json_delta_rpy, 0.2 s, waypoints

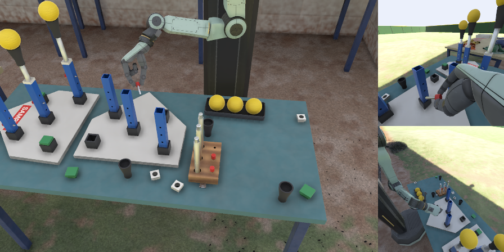R 380 -333 196, 54 25 -80, 47 -88 4, 4, tips 19 40 148, 21 72 150, 8 54 77, -14 51 68. Base. Camera 1377 113 991, -69 -16 -71, -19 98 -3

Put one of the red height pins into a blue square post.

{"arm": {"position": {"x": -28.6, "y": -46.2, "z": -37.0}, "rotation": {"roll": 3.4, "pitch": -7.2, "yaw": -10.9}, "grip": 0.00, "thumb": {"thumb_x": 0.9, "thumb_y": 11.2, "thumb_z": -3.2}, "index": {"index_x": 1.9, "index_y": -11.8, "index_z": -3.9}, "middle": {"middle_x": 0.0, "middle_y": 0.0, "middle_z": -0.1}, "ring": {"ring_x": 0.0, "ring_y": 0.0, "ring_z": -0.1}}}
